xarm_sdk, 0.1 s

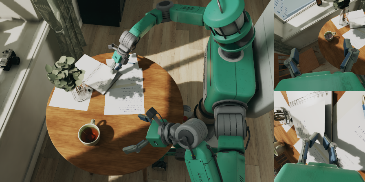R 568 -78 39, 35 35 -87, -61 -62 -49, 10. L 379 401 388, 81 -10 -57, -21 -97 -12, 116. Base. Camera 316 710 1184, 8 -51 -86, -99 -16 0
right.set_servo_cartesian([567.7, -77.9, 38.6, -150.4, 0.1, -44.9])
right.set_gripper_position(76)
left.set_servo_cartesian([378.9, 401.5, 387.7, -167.8, -54.3, -22.1])
left.set_gripper_position(850)
base.move(0.0, 0.0, 0.0)

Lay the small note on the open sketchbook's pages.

right.set_servo_cartesian([567.7, -77.8, 38.6, -150.4, 0.1, -44.9])
right.set_gripper_position(233)
left.set_servo_cartesian([378.9, 401.5, 387.7, -167.7, -54.3, -22.2])
base.move(0.0, 0.1, 0.0)
